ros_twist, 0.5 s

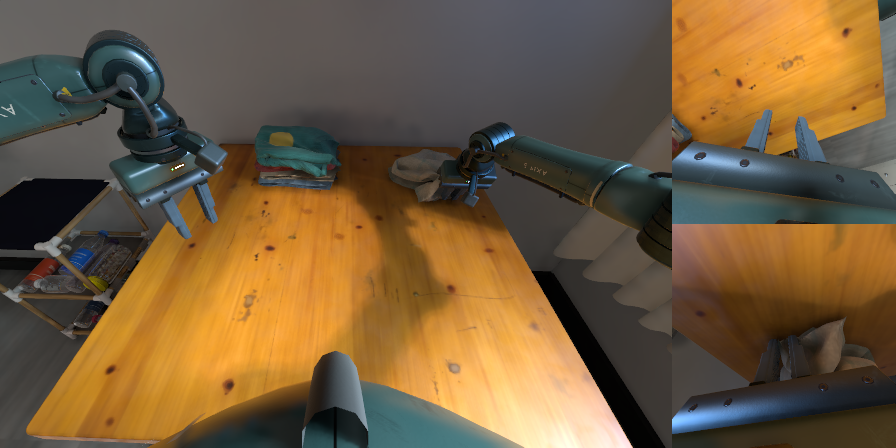R 679 -295 766, 41 -1 -91, 4 100 1, 15. L 419 211 919, 0 1 -100, -77 64 0, 34. Base. Head 0 44. Camera 111 0 1211, 72 0 -69, 0 -100 0

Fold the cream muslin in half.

right_twist: {linear: {x: 0.000, y: 0.000, z: 0.000}, angular: {x: 0.00, y: 0.00, z: 0.00}}
right_gripper: {position: 0.004}
left_twist: {linear: {x: 0.000, y: 0.000, z: 0.000}, angular: {x: 0.00, y: 0.00, z: 0.00}}
left_gripper: {position: 0.034}
cmd_vel: {linear: {x: 0.000, y: 0.000}, angular: {z: 0.000}}
head: {pan: 0.00, tilt: 0.00}
